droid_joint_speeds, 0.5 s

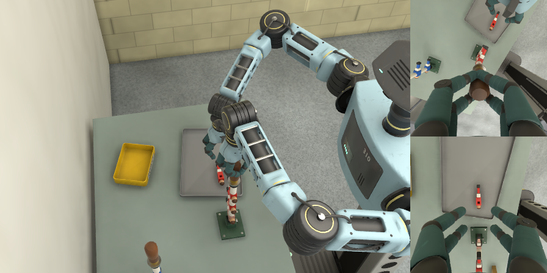R joints 99 62 -114 114 -93 73 51, 429 -260 170, 0 0 -100, -100 0 0, 42, tips 19 -29 131, 19 29 131, -19 29 131, -19 -29 131. L joints 105 3 -88 80 -76 96 -77, 430 -68 352, 0 0 -100, -91 -42 0, 0, tips 21 2 127, 19 -8 129, -19 -6 128, -19 8 129. Torso joints 720. Base. Camera 616 596 1403, -9 -60 -80, -99 17 -1

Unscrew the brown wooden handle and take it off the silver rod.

[0.00, 0.00, 0.00, 0.00, 0.00, 0.00, 0.00, 0.62, 0.000, 0.000, 0.000, 0.000, 0.000, 0.000, 0.000, 0.000, 0.000, 0.000, 0.000, 0.000, 0.11, 0.00, -0.13, -0.01, 0.14, -0.11, 2.04, 1.00, 0.000, 0.000, 0.000, 0.000, 0.000, 0.000, 0.000, 0.000, 0.000, 0.000, 0.000, 0.000, 0.000, 0.000, 0.000, 0.000]
